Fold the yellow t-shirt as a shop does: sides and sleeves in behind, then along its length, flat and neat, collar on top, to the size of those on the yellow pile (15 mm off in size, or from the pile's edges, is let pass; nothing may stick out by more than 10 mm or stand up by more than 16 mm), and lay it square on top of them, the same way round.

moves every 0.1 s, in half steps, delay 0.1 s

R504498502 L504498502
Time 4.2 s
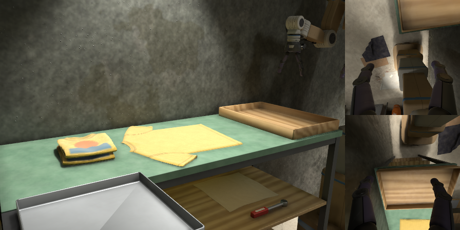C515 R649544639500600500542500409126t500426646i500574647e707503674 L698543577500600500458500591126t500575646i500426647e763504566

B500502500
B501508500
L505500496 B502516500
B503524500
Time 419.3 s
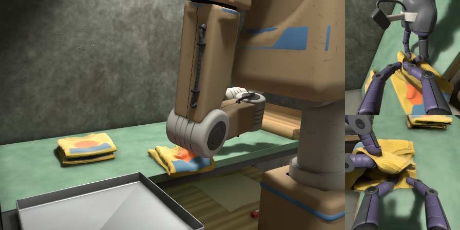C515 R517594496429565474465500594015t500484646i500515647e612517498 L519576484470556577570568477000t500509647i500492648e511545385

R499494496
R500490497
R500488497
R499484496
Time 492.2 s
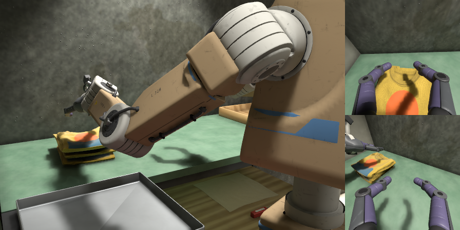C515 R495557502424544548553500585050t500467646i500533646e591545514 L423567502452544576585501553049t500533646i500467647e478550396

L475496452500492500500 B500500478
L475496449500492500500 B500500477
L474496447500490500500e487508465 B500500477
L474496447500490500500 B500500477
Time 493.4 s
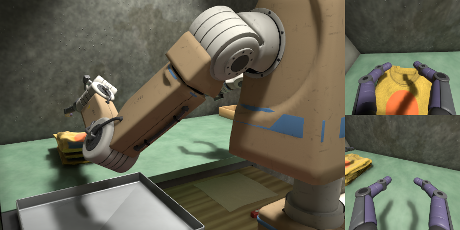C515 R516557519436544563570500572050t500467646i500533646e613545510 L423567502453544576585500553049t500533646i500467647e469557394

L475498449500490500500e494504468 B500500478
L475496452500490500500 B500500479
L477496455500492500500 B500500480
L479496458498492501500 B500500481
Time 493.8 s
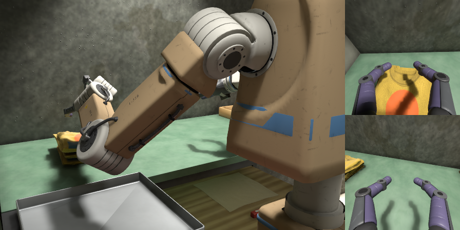C515 R524557523440544567574500567050t500467646i500533646e620545507 L423567502453544576585500553049t500533646i500467647e467558394

L482496461500492500500 B500500482
L480496463500494500500 B500500483
L484496467500494500500 B500500485
L485498469500494500500 B500500486
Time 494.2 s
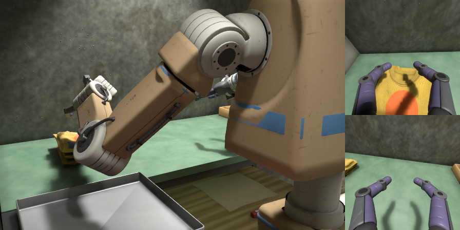C515 R530557526443544570578500563050t500467646i500533646e625545505 L423567502453544576585500552049t500533646i500467647e465558394

L487496472501494502500 B500500487
L490496475 B500500489
L490496480498496501500 B500500492
L494496485e492494493 B500500493
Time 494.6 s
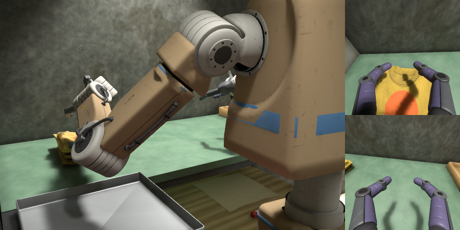C515 R534557527446544572580500560050t500467646i500533646e629545503 L423567502453544577585500552049t500533646i500467647e464559394

L496496488500498500500 B500500495
L499496491 B500500497
hold
hold
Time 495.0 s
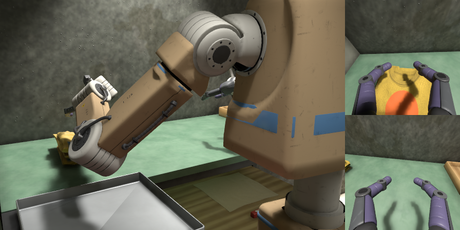C515 R536557528447544573581500559050t500467646i500533646e631545502 L423567502453544577585500552049t500533646i500467647e463558394

L503496500t500503500i500497500
L504496502499500498500t500515500i500485500
L505498504496502498500t500527500i500473500
L505500504493502498500t500535500i500465500
L506500508493502498500i500472499
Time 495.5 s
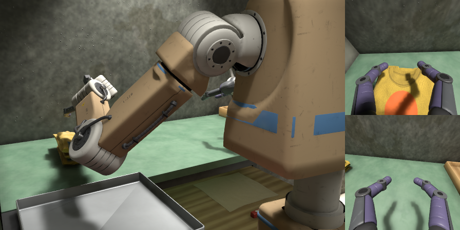C515 R536557528447544573581500559050t500467646i500533646e631545502 L423567503454545576585500552077t500548647i500454647e463558395

L505500511492502496500t500512500
L507502512491502494500t500506499
L507502512490502493500
L507502512488502494500t500502499
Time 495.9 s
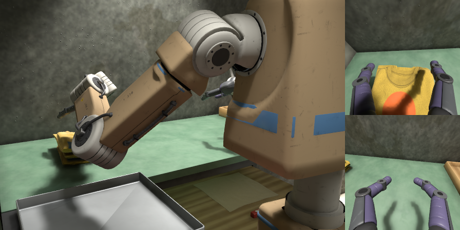C515 R536557528447544573581500559050t500467646i500533646e631545502 L424568505456551574586501551126t500573647i500427647e463557400

L508502514488502494500
L509504516487504492500t500499500
L507504517487504492500
L507504517487502492500
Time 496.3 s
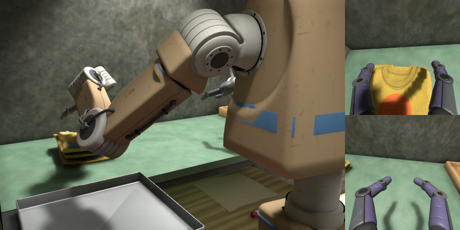C515 R536557528447544573581500559050t500467646i500533646e631545503 L425570509461560570587501549126t500575646i500426646e463554409

L509504516485502493500
L508502514486504495500
L508502514488504494500
L508502514490502493500
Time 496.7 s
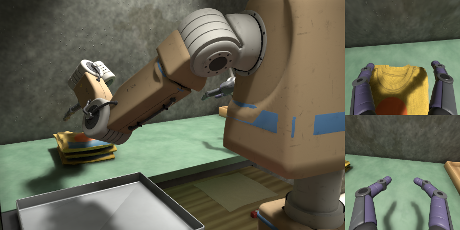C515 R536557528447544573581500559050t500467646i500533646e631545503 L426572512465568564588501547126t500574646i500426646e464550417

L509502513488502494500
L508500511489502495500
L507500510491502494500
L506500508492502496500
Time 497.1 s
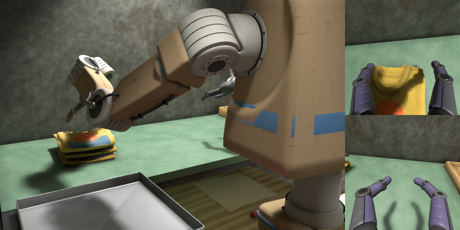C515 R536557528447544573581500559050t500467646i500533646e631545503 L427574516470575559589500545126t500574646i500426646e464545424

L506500505493502498500
L505498504
L504496502499500498500
L504496499499500498500
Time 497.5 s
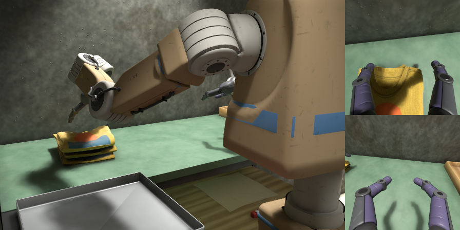C515 R536557528447544573581500559050t500467646i500533646e631545503 L428575517472578556590500544126t500574646i500426646e465542428

L503496498
hold
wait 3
L504496499
hold
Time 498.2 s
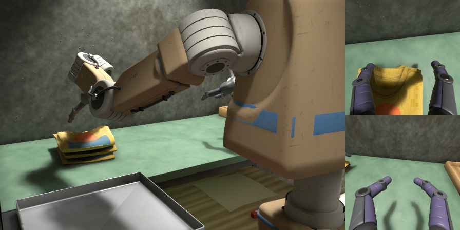C515 R536557528447544573581500559050t500467646i500533646e631545503 L428575517473579555590500544126t500574646i500426646e465541428

L506494498
hold
hold
L503502498
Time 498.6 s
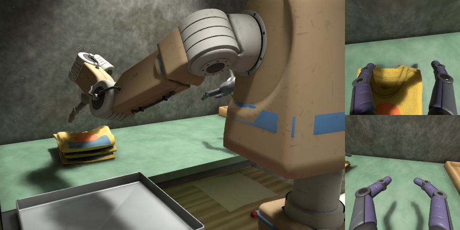C515 R536557528447544573581500559050t500467646i500533646e631545503 L428574518473579555590500544126t500574646i500426646e465541428

L503506498
L503512498
L506516498
L506520498
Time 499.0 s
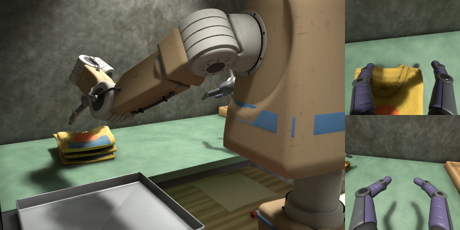C515 R536557528447544573581500559050t500467646i500533646e631545503 L428577518473579555590500544126t500574646i500426646e465542428

L506518498
L505514496
L503508498
hold
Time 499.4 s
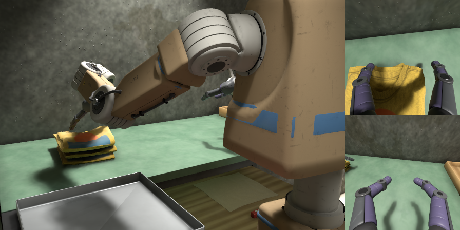C515 R536557528447544573581500559050t500467646i500533646e631545503 L429582518473579555590500544126t500574646i500426646e465544426

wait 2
L503496498
L503498498
L503500498
hold
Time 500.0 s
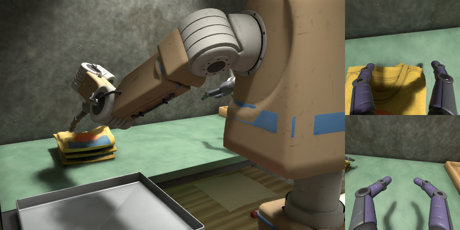C515 R536557528447544573581500559050t500467646i500533646e631545503 L429582518473579555590500544126t500574646i500426646e465545426

L504498499
L504500499
hold
L503498498
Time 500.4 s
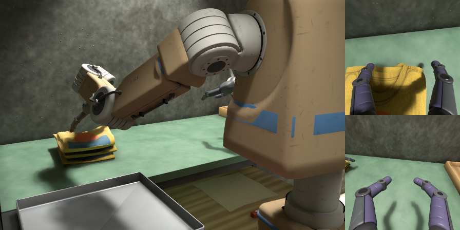C515 R536557528447544573581500559050t500467646i500533646e631545503 L429583518473579555590500544126t500574646i500426646e466545426

L503498498
L503500498
hold
L503498498
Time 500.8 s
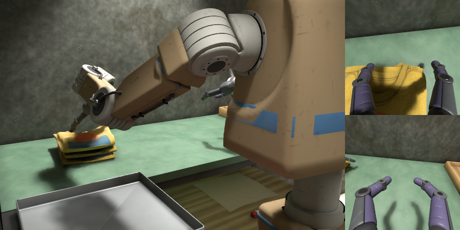C515 R536557528447544573581500559050t500467646i500533646e631545503 L429584518473579555590500544126t500574646i500426646e466545426

L503500498
hold
L503498498
L503498498
